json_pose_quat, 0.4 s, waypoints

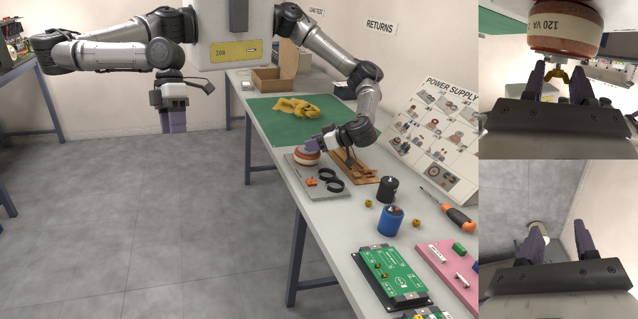R 485 -328 1110, 40 -9 -91, 90 23 37, 46. L 418 146 940, -74 -44 -50, 51 -86 0, 39. Base. Camera 1168 -435 1429, -79 32 -52, 38 92 0
{"right": {"position": [0.485, -0.328, 1.110], "rotation": [0.186, 0.613, 0.762, 0.093], "gripper": 0.046}, "left": {"position": [0.418, 0.146, 0.940], "rotation": [0.132, 0.837, 0.228, -0.480], "gripper": 0.039}, "base": [0.000, 0.000, 0.000]}

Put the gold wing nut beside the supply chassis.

{"right": {"rotation": [0.186, 0.612, 0.763, 0.093]}, "left": {"position": [0.418, 0.146, 0.935], "rotation": [0.133, 0.836, 0.227, -0.481], "gripper": 0.030}}
